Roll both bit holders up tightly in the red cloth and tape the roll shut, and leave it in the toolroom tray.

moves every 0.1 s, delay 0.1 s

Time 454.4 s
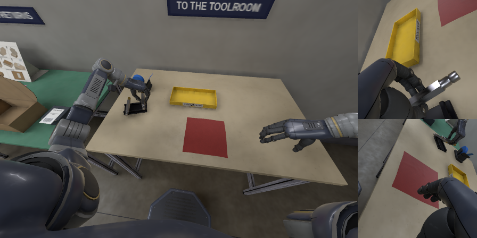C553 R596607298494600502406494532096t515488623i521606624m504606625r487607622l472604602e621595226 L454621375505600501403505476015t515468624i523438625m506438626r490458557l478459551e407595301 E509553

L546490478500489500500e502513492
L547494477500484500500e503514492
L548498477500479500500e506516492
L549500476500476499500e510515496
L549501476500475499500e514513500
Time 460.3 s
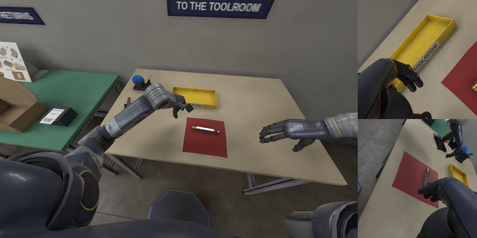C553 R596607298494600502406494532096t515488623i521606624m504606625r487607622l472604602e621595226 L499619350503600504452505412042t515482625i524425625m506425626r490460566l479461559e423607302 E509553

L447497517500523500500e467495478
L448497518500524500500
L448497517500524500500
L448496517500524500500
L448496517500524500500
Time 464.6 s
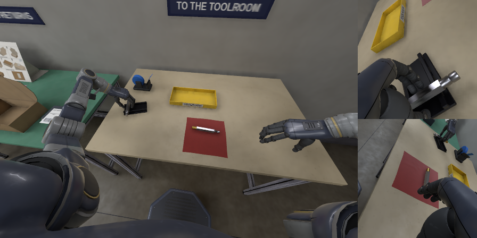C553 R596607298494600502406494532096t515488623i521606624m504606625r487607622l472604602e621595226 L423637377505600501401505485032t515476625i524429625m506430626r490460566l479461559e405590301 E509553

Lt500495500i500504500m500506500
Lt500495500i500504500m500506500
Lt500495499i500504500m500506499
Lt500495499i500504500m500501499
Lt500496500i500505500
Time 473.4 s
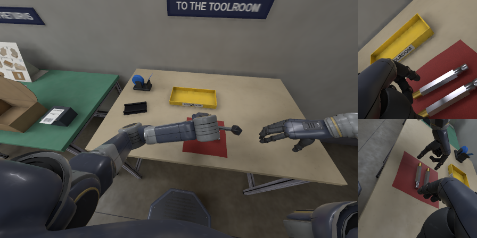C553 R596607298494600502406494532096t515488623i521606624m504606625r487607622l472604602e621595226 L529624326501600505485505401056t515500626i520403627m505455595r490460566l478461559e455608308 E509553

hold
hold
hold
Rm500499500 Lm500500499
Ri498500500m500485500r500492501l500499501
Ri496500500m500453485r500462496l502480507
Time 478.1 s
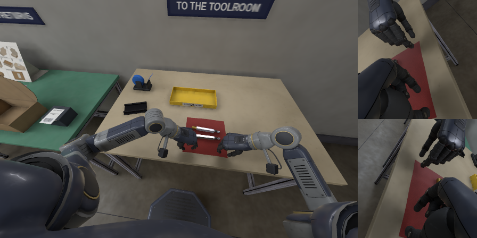C553 R554636300494600502406494532015t515526624i515568625m506544574r490540566l479539560e608614227 L512636307506600500400506498015t515475624i515432626m506457574r490460566l478461560e411608293 E509553

R500509499 L500508500500500500500
R500507499 L500506499
L499504499
L499501499
hold
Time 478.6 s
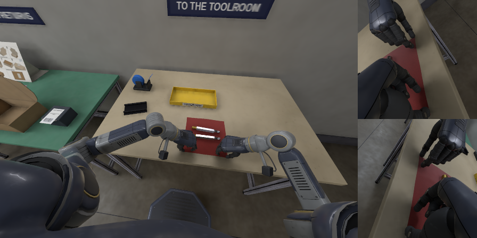C553 R554641300494600502406494532015t515526624i515568625m506544574r490540566l479539560e606615226 L512641307506600500400506498015t515474624i515432626m506457574r490460566l478461560e410609291 E509553

hold
R500501499
R500502499t499499501
hold
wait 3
L501500500
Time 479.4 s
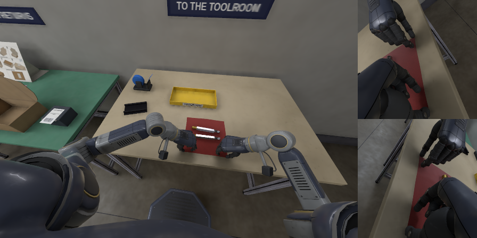C553 R554641300494600502406494532015t515526625i515568625m506544574r490540566l479539560e606615226 L512641307506600500400506498015t515474624i515432626m506457574r490460566l478461560e410609291 E509553

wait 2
Rt500498500
hold
Rt500504500i500498500 Lt499495500i500505500
R499502500i500497500 L500501499i500506500
Rt500505500i500497500 L501501499t500495500i501506500
R498501500t500505500i500497501 Lt500495500i501506500
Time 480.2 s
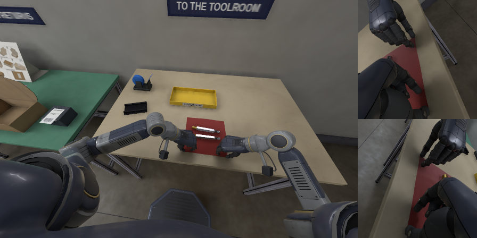C553 R554641301494600502406494532012t515528625i516566625m506543574r490540566l479539560e606615226 L512641307506600500400506498010t515472625i515436626m506457574r490460566l478461560e410609292 E509553

Rt500505500i500497501 L502501499t501495500i501506500
R497501500t500505500i500495500 Lt500495500i500506500
R497501499t500505500i500493500 L502501499t500494500i500506500
R497501499t500505500i500493500 Lt500494500i500506500
Rt500505500i501494500 L502501499t500494500i501506499
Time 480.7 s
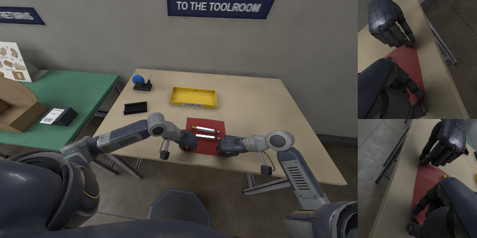C553 R553641301494600502406494532003t515534625i516561626m506543574r490540566l479539560e606615226 L513641307506600500400506498001t515466625i516444626m506456574r490460566l478461560e411609292 E509553

R498501499t500505500i501493500 L502501499t500494499i501507498
R497501500t500505500i501493499 L502501499t500493499
Rt500505500i501494499 L502501499t501492499
R498501499t500507499i501494498 Lt500494500i500501500
R498501499i501494498 L502501499t501492497i501506498m500500499r500500499l500500499
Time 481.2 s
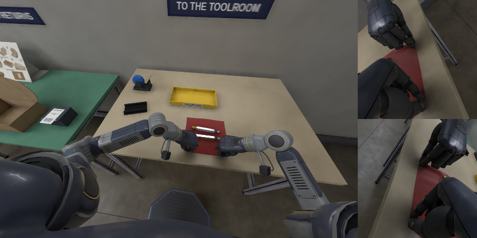C553 R552641301494600502406494532000t515539625i516553626m506543574r490540566l479539560e606616227 L514641307506600500400506498000t514462625i516448626m506456574r490460566l478461560e412609293 E509553

R497501500t501505499i501496499 Lt501491497i501509498m500500497r500500497l501500497
Rt501508497i501491497m500500498r500500498l500500498
R499501499m500500497r500500497 Lm500500497r500500497
Rm500500497l501500497 Lt501490497m500500497r500500497l500500497
Rm500500497r500500497 Lm500500497
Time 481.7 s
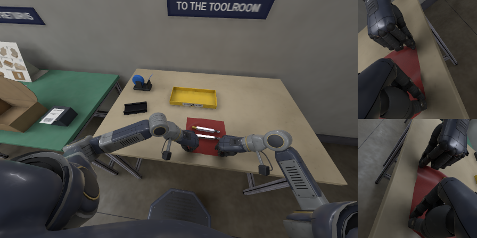C553 R551641301494600502406494532000t514540625i516552626m506543573r490540565l479539558e606616227 L515641307506600500400506498000t514462626i517448626m506456571r490460563l479461557e412609293 E509553

Rm500500497r500500497l501500498 Lm500500497r500499498l500499498
R500498499m500500497l500500498 L500498500m500500497r500499498l500499499
R501492500m500500497r500501498 L499492501l500499499
R501490501l500501498 L499490501r500499499
R500494500r499501498 L499494500
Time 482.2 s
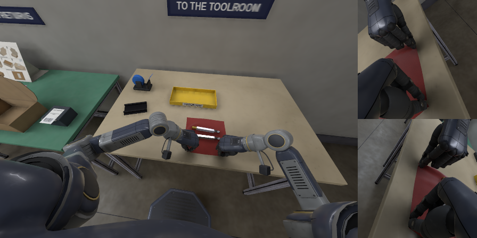C553 R552639301494600502406494532000t514539625i516552626m506544568r491540561l479539555e606615227 L515639307506600500400506498000t514462626i517449626m506456567r490459560l479460554e412609294 E509553

L499498499
Rr499501499
R500499499m500501499
hold
hold
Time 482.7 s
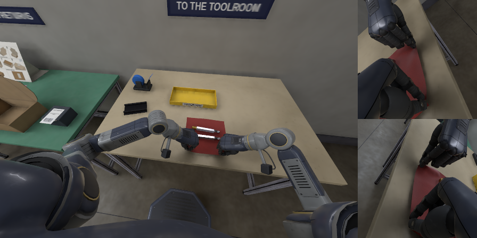C553 R552638301494600502406494532000t514539625i516552626m506544566r490541559l479540554e607615228 L514638307506600500400506498000t514462626i517449626m506456566r490458559l478460554e412608294 E509553

R501489508496500500500e511490520 L501489508496500500500
R503479517491500501500e518482539 L502479517491500501500
R504476523490500502500e517479544 L503476523490500502500
R504477524490501502500 L503477524490500502500
R504479524491500501500 L502478524490500501500
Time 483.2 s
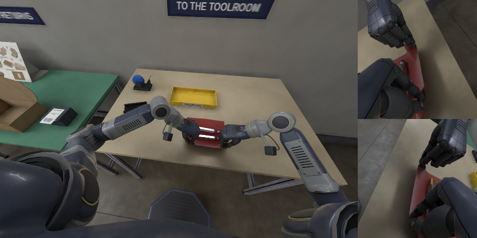C553 R553628309492599488406496534000t514539625i517552626m506545566r490541559l479540554e614606245 L516628316503599486400503498000t514462626i517449626m506456566r490458559l478460554e417601304 E509553

R504481525491500501500 L502481525491500501500
R505485527490500502500 L502485528491500501500
R506490529490500502500 L503490530490500502500e517484518
R505495531490500501500 L504494532489500502500e520484517
R505498532490500501500 L504498532490500501500e523487515
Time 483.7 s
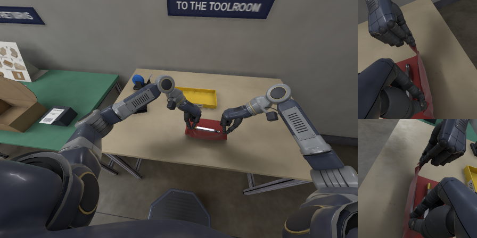C553 R556621323489595471406499534000t514539625i516552626m506545566r490541559l479540554e614597262 L517621329501595469400500498000t514462626i517449626m506456566r490458559l478460554e424594312 E509553

R505502530491500501500 L504502530490500501500
R504505526491500501500 L503506527491499502500
R503507521492500501500 L503508521493499502500
R502509517494501501500 L502509516494500501500
R502510514495501501500 L501509514494500501500
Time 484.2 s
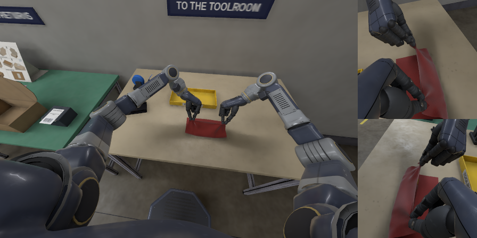C554 R559624338486588454406503534000t514539625i517552626m506545566r490541559l479540554e606590281 L519624344498588452400497498000t514462626i517449626m506456566r490458559l478460554e438589318 E509553

R502510513495500500500 L501510513495500501500
R501512511496500500500 L501512511496500501500
R501513509497500500500 L501513509497500500500
R501514507497500500500 L501514508497500500500
R500514505498500500500 L501515505
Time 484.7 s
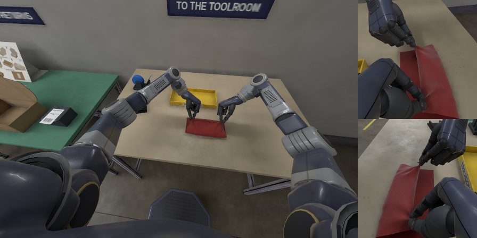C554 R560631344485583447406505533000t514539625i516552626m506545566r490541559l479540554e598588289 L520631350497583445400496498000t514462626i517449626m506456566r490458559l478460554e449588320 E509553

R500513501499500500500 L500513501499500501500
R499511497 L499511497
R498509493e502503498 L498508492500500500500
R498506489 L497507489
R498505487500500500500 L497506488e490506497
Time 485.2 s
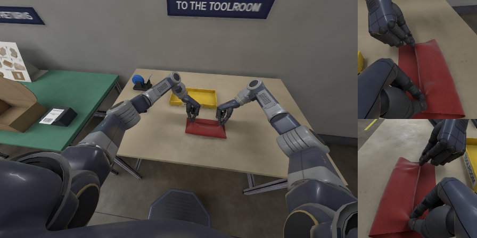C554 R559637343485583446406505533000t514539625i516552626m506545566r490541559l479540554e597589289 L520636349497582443400495498000t514462626i517449626m506456566r490458559l478460554e450589319 E509553

R498505488 L497505488
R498503493 L498502492
R499500497
hold
hold
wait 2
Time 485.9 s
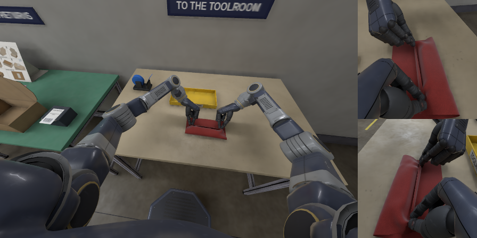C554 R559638339485583446406505533000t514539625i516552626m506545566r490541559l479540554e600592285 L520638346497583444400495498000t514462626i517449626m506456566r490458559l478460554e446592318 E509553

R499499498
L499499498
hold
R499499499
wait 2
Rt502507498i501495498m500499501 Lt501492497i501505498m500500501
Rt502498499i500503500m500499504r500500502l500500502 Lt501500498i500496500m500500503r500500502l500500502
Rt501489499i499513500m500500506r501498504 Lt501509499i498484501m500500506r499500504l500501504
Rt501486500i498516500m500500506r500499506l500499505 Lt501511499i498481501m500500506l500501503
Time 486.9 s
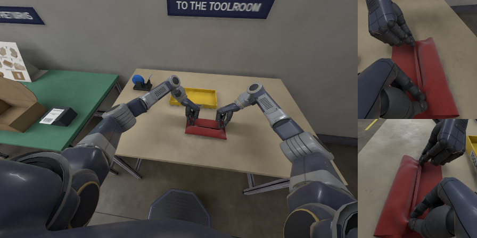C554 R559638339485583446406505533000t514539625i517553626m506544567r490541560l479540554e600592285 L520638346497583444400495498000t514463625i517450625m506456567r490458560l478460554e445592318 E509553

Rt500488500m500500502 Lt500512500i498482500m500500505r500500503l500500502
Rm500500502r500500502l501499503 Lt500506500i500493499r500500502l500500502
Ri500502500m500500502r500500501 Li500499499
Rr500500501 Lr500501501
Lr500501501l501500501
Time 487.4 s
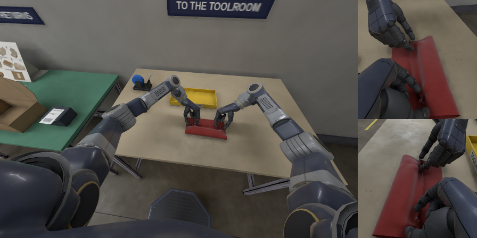C554 R559638339485583446406505533016t515525624i515569626m507544574r490540566l479539559e600592285 L520638346497583444400495498016t515475624i515432625m506457574r490459565l478461559e445592318 E509553

hold
Lr500500501
Lr500500501
R499498499 L499498499
R500496501 L499496501
R500493503 L500493503
R501491505501500500500 L500491506501500500500
R502490508504500499500 L500490509504500499500
R502490512508500499500 L500491512508500499500
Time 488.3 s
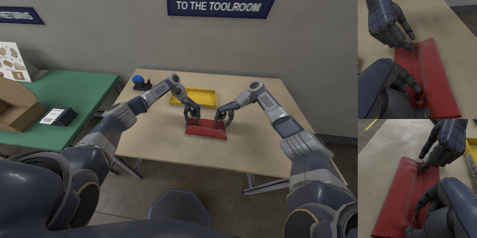C554 R559636341485583446406505533016t515525624i515569626m506544574r490540566l479539559e599590287 L520636347497583444400495498016t515475624i515432625m506457574r490460566l479461560e447591319 E509553

R502492514511500498500 L500493514511500498500
R503495515514500497500 L500494516514500498500
R504496516516500497500 L500495517516500497500
R504496516517500498500e507497496 L501497516517500497500
R503497512513500498500 L500498512513500498500
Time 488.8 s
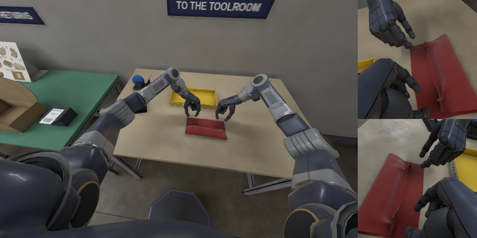C554 R561633350489593465406501534016t515525624i515569626m507544574r490540566l479539559e601588286 L520633357500593463400499498016t515475624i515432625m506457574r490460566l479461560e444588319 E509553

R501499505506500499500 L500498505506500499500
hold
hold
hold
R498507493 L498508492e495503498
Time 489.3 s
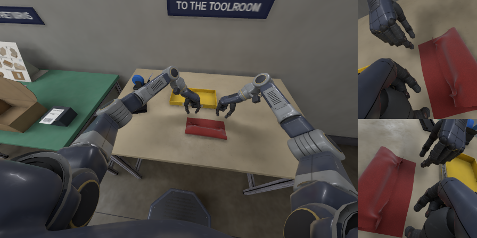C554 R562633354490597476406499534016t515525624i515569626m506544574r490540566l479539559e603588285 L521632361502597475400501498016t515475624i515432625m506457574r490460566l479461560e442588319 E509553

R496515487 L496516487
R496516489 L496516489
R498511493 L497511493
R499509497 L499509497
R500507498 L499507499
